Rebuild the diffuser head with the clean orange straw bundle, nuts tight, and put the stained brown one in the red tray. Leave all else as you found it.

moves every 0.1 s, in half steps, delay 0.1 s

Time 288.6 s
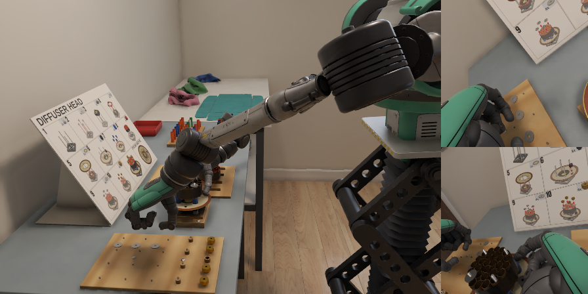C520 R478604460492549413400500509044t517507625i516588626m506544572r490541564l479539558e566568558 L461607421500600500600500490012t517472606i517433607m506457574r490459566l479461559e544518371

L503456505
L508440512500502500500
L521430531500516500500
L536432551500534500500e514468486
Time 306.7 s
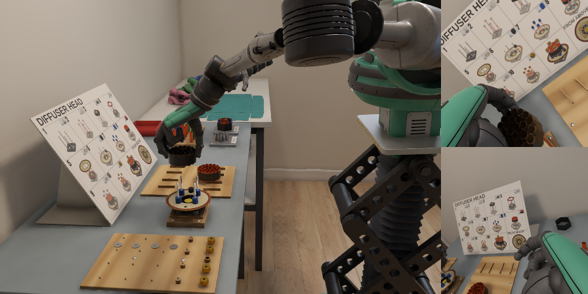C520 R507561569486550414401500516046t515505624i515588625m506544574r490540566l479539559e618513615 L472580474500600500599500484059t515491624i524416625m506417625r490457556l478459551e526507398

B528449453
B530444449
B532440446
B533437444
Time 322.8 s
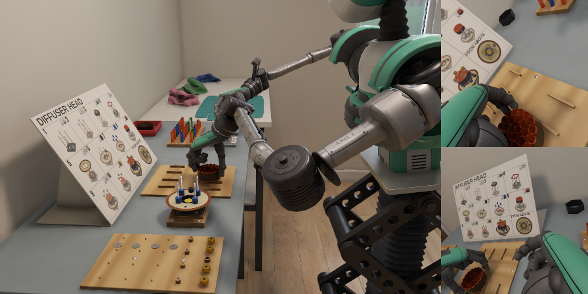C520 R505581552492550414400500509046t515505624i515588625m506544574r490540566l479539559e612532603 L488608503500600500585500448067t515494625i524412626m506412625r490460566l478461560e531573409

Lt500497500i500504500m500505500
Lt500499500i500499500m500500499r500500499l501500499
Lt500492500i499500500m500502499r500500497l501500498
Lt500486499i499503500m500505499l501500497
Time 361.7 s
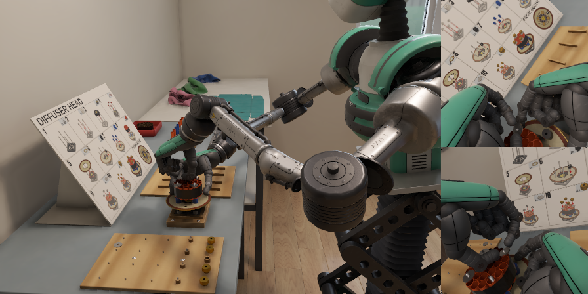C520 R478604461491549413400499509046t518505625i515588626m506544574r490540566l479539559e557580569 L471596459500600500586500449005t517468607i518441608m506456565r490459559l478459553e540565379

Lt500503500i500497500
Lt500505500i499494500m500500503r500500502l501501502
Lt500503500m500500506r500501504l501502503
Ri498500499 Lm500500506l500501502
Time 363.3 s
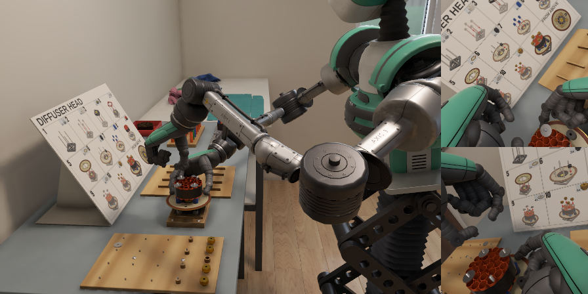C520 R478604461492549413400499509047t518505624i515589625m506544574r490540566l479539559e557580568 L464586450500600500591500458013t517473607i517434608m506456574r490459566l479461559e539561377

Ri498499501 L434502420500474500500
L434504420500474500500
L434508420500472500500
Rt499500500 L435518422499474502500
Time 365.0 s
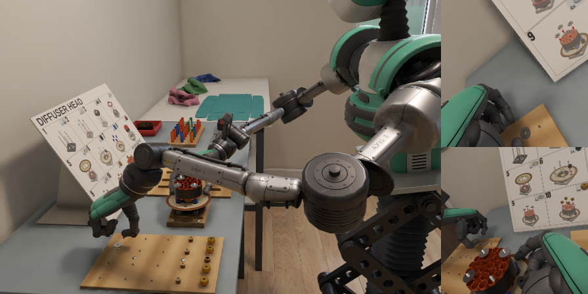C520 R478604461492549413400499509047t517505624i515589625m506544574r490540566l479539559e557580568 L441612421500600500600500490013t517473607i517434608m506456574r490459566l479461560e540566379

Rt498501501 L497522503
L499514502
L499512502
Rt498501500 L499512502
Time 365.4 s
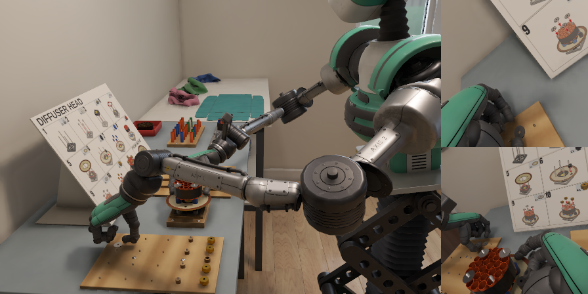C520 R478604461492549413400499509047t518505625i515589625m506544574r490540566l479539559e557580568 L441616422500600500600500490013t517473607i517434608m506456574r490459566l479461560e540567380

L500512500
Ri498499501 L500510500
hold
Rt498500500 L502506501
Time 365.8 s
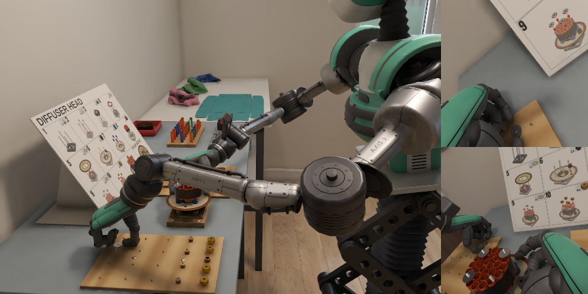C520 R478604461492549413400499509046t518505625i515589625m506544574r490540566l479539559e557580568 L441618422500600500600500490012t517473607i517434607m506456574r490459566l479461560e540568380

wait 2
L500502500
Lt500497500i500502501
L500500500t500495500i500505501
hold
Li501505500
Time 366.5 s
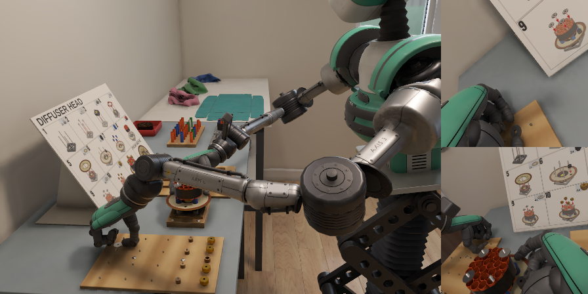C520 R478604461491549413400499509046t518505625i515589626m506544574r490540566l479539559e557580568 L441617422500600500600500490008t517469607i518437608m506456574r490459566l479461560e540568380

Li501505500
Rt499499499 Lt501499500i501505500
Lt501501499i500501499
Lt501498498i500503498m500500497r500500498l500499498
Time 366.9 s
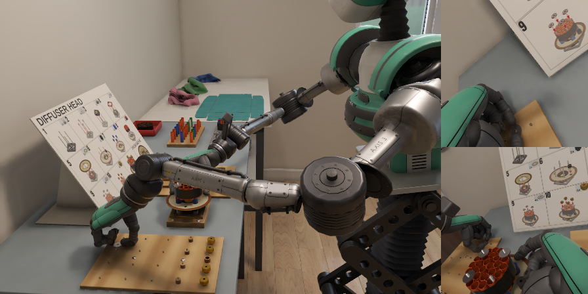C520 R478604461491549413400499509046t518505624i515589626m506544574r490540566l479539559e557580568 L441617422500600500600500490005t517469607i518441609m506456574r490459566l479461560e540568380

Lr500500497l501500497
Lt500495498i501504498m500500497
Lt500496498m500500497r500500497l501500497
Ri498500499 Lm500500497r499500497
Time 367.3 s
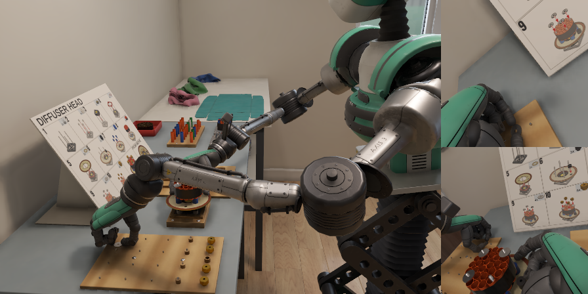C520 R478604461491549413400499509047t518505624i515589626m506544574r490540566l479539559e557580568 L441617422500600500600500490005t518468606i518440608m507456571r491459563l479461557e540568380

Lm500500497l500500498
Rt498500500 L500500500m500500497r500500497l500500498
Rt498501501 L500492500
Ri498500500 L500484500m500500497r500499498l500499498
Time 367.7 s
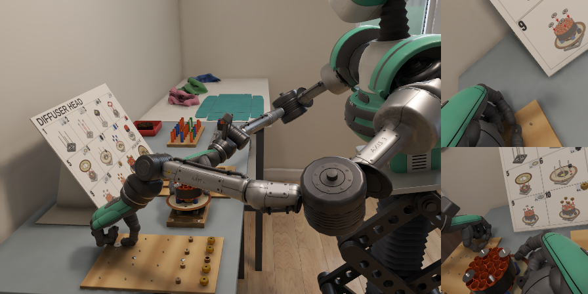C520 R478604461492549413400499509047t518504624i515589625m506544574r490540566l479539559e557580568 L441617422500600500600500490005t518468607i519440608m507456568r490460560l479461555e541568380

L500476500
L502470501
L503450505m500499499r500499499l500499499
L509428511
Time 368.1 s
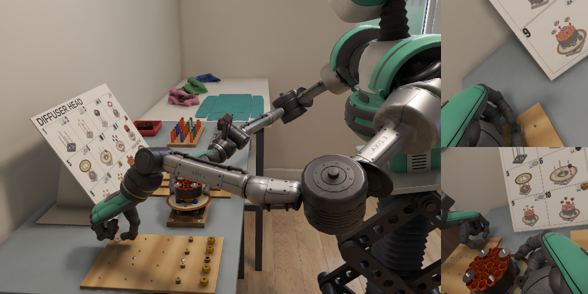C520 R478604461492549413400499509046t518505625i515589625m506544574r490540566l479539559e557580568 L442612422500600500600500490005t518468607i519440608m507456565r490459558l479460553e540566379

L517408517500502500500e493468486
L528402526500508500500e494466485
Rt498500500i498500501 L548416543501520498500e500474484
L564440557500530497500
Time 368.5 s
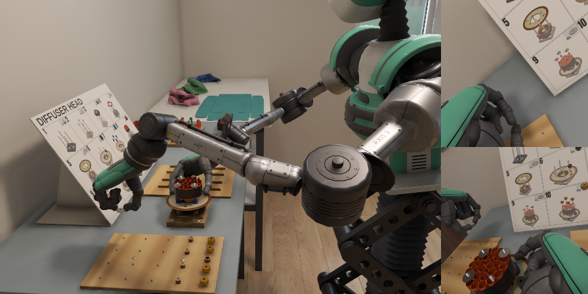C520 R478604461492549413400499509046t518505625i515589625m506544574r490540566l479539559e557580569 L446593427499600500599501486005t518468607i519440608m507455564r490458558l478459552e540560376

L578466569500538497500
L584488574501544498500
Rt498499499i498500499 L587500576501548498500
L585502577501548498500
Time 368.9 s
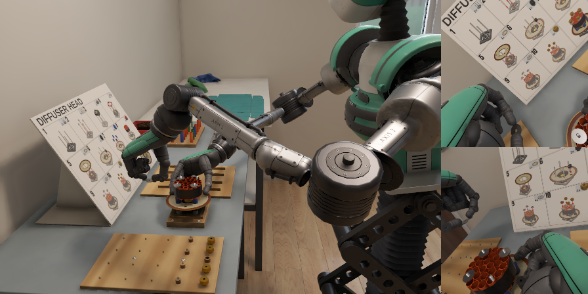C520 R478604461492549413400499509046t518505625i515589626m506544574r490540566l479539559e557580568 L462587441500600500591500460005t518468607i519440608m507455564r490458558l478459552e543561373

L583502575501546498500
L577504570501542498500
L558512552501532498500
L537518534501520498500
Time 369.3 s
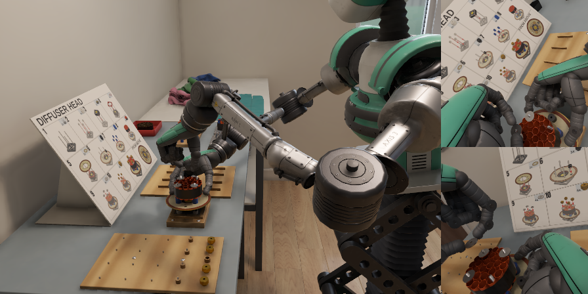C520 R478604461492549413400499509046t518505624i515589625m506544574r490540566l479539559e557580568 L479587456500600500575500433005t518468607i519440608m507455564r490458558l478459552e543563373

L517514517501510498500
hold
hold
hold
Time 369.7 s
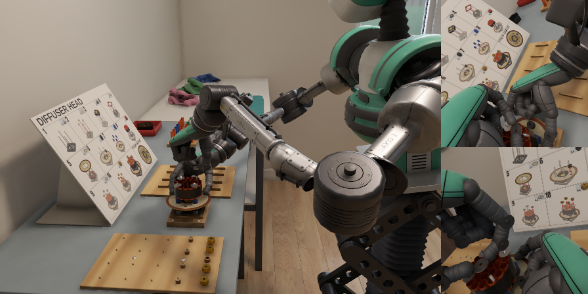C520 R478604461492549413400499509047t518505624i515589625m506544574r490540566l479539559e557580568 L482590459500600500570500429005t518468607i519440608m507455564r490458558l478459552e543564374

Rt498500501 L497510497
L497518497
L497522497e504500495
L498520499
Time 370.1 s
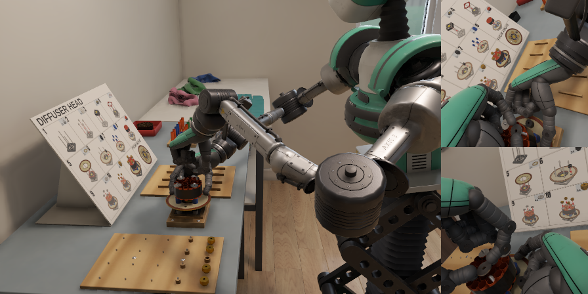C520 R478604461492549413400499509046t518505625i515589625m506544574r490540566l479539559e557580568 L482593459500600500570500429005t518468607i519440608m507455564r490458558l478459552e544564373

L498516499
L500512500
L499510502
Rt498499499 L500510500
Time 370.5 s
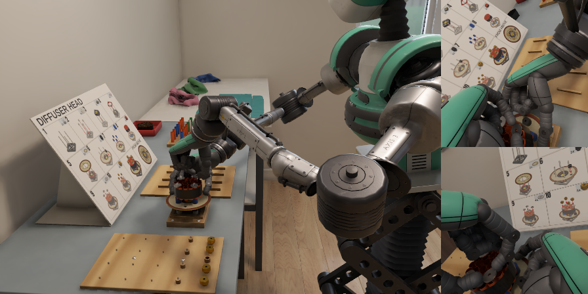C520 R478604461492549413400499509046t518505625i515589625m506544574r490540566l479539559e557580568 L481595459500600500570500429005t518468606i519440608m507455564r490458558l478459552e544565373

L500506500
hold
Rt498499500i498499500
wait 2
L499492502
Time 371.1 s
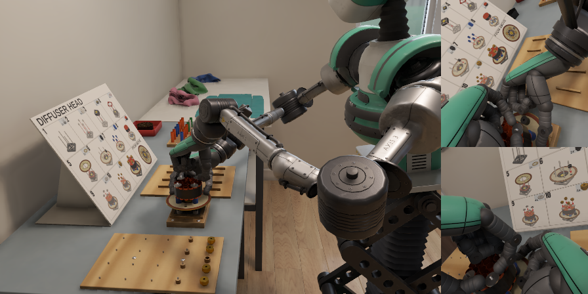C520 R478604461491549413400499509047t518505624i515589626m506544574r490540566l479539559e557580568 L482596459500600500570500429005t518468606i519440608m507455564r490458558l478459552e545565373

L499484502
Ri498500499 L498478499
L498478499
Rt498500500 L498480499
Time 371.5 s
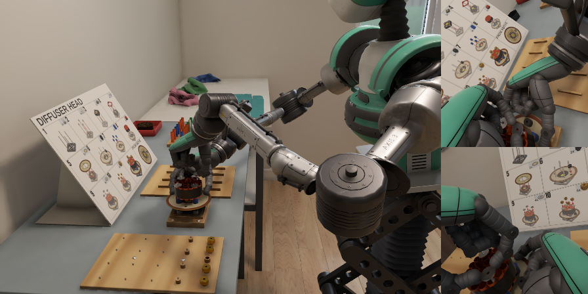C520 R478604461492549413400499509047t518504624i515589625m506544574r490540566l479539559e557580568 L481592459500600500570500429005t518468606i519440608m507455564r490458558l478459552e544564373

Ri498500500 L500482500
L500492500
L499502502
hold
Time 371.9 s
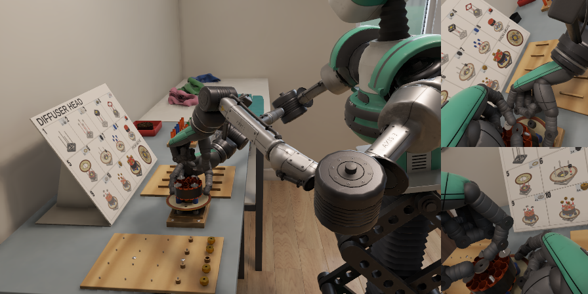C520 R478604461492549413400499509047t518505624i515589625m506544574r490540566l479539559e557580568 L481590459500600500570500429005t518468606i519440608m507455564r490458558l478459552e543563373

hold
hold
L501502498
Ri498500500 L503508497
L504514495
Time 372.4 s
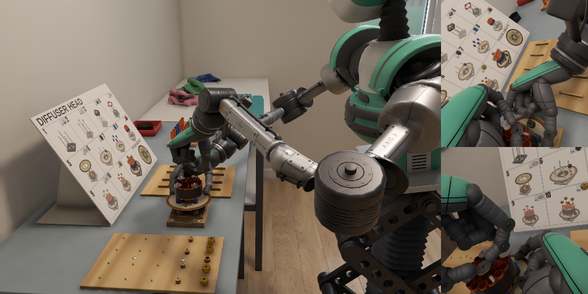C520 R478604461492549413400499509047t518504624i515589625m506544574r490540566l479539559e557580568 L482591459500600500570500429005t518468606i519440608m507455564r490458558l478459552e544563373

L503516497
Rt498501500 L501514498t499497498
L500512500
L499512502
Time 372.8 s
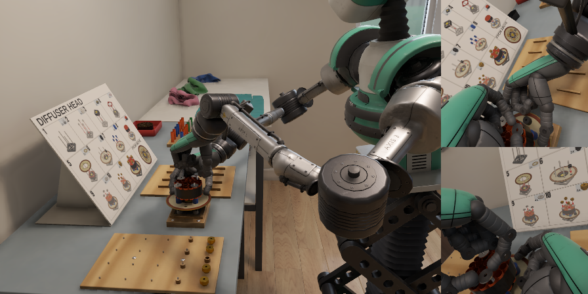C520 R478604461492549413400499509047t518505624i515589625m506544574r490540566l479539559e557580568 L482594458500600500570500429005t518468606i519440608m507455564r490458558l478459552e545564372

L499512502
L500510500
L500510500
Ri499500500
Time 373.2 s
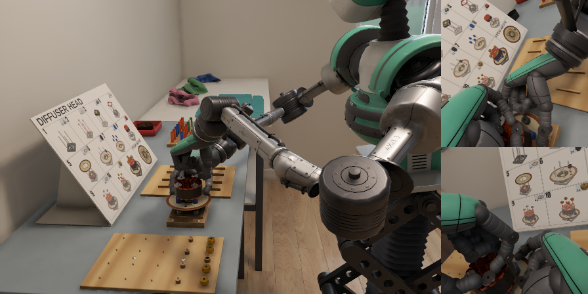C520 R478604461492549413400499509046t518505624i515589625m506544574r490540566l479539559e557580568 L482595458500600500570500429005t517468606i519440607m507455564r490458558l478459552e545565372

hold
hold
Rt498500500 L498500499
L498492499
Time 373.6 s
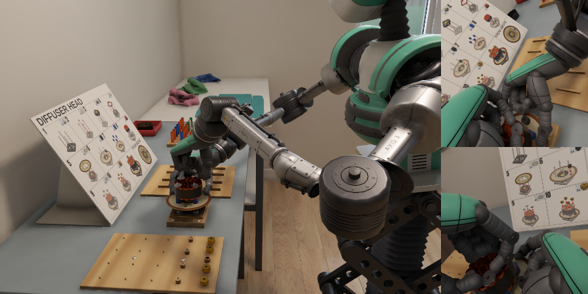C520 R478604461492549413400499509046t518505624i515589625m506544574r490540566l479539559e557580568 L482595458500600500570500429005t517468606i519440607m507455564r490458558l478459552e545565372

L498484499
L500478500
Ri498500500 L500478500
L500482500
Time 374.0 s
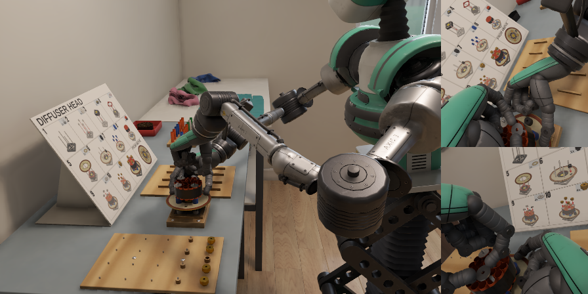C520 R478604461492549413400499509046t518505624i515589625m506544574r490540566l479539559e557580569 L482591458500600500570500429005t517468606i519440608m507455564r490458558l478459552e544564373

hold
L499502502
hold
hold
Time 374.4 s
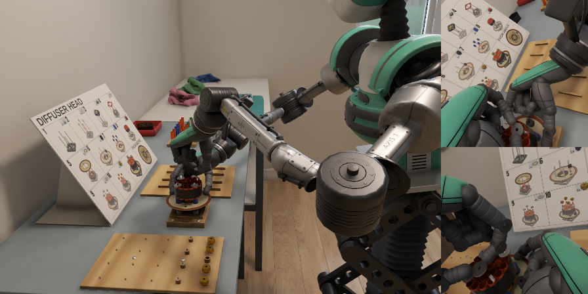C520 R478604461492549413400499509046t518505624i515589626m506544574r490540566l479539559e557580568 L482591458500600500570500429005t517468606i519440608m507455564r490458558l478459552e544564373

L498500499
hold
Ri497500500
hold
L500506500
Ri498499500 L500512500
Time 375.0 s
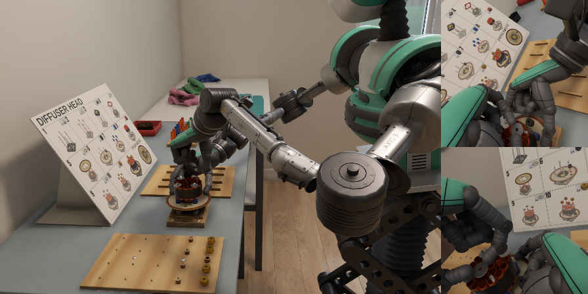C520 R478604461492549413400499509046t518505624i515589626m506544574r490540566l479539559e557580568 L482591458500600500570500429005t517468606i519440608m507455564r490458558l478459552e544564373

L500516500
L500516500
Ri498499499 L500514500
L500512500
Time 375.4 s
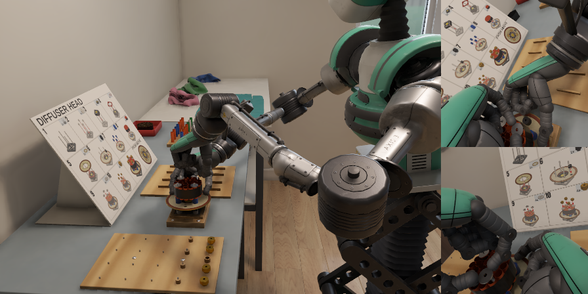C520 R478604461491549413400499509046t518505624i515589626m506544574r490540566l479539559e557580568 L482594458500600500570500429005t517468606i519440608m507455564r490458558l478459552e545565373

Rt498499500 L499510502
L499510502
Li500504500
hold
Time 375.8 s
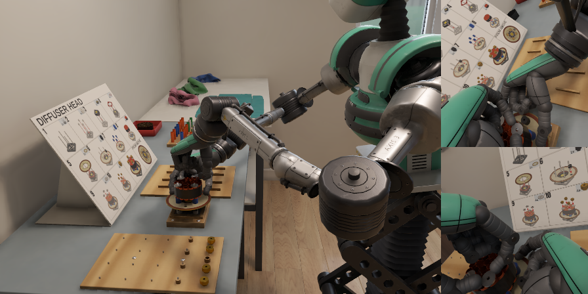C520 R478604461491549413400499509047t518505624i515589625m506544574r490540566l479539559e557580568 L482595459500600500570500429005t517468607i519441607m507455564r490458558l478459552e545565373

Ri499499500
hold
hold
L498502499
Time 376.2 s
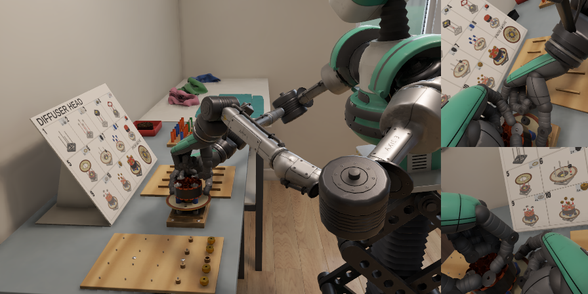C520 R478604461491549413400499509046t518505624i515589625m506544574r490540566l479539559e557580568 L482595459500600500570500429005t517468607i518441608m507455564r490458558l478459552e545565373

Rt499499499 L498494499
L498486499
L500478500
L500478500
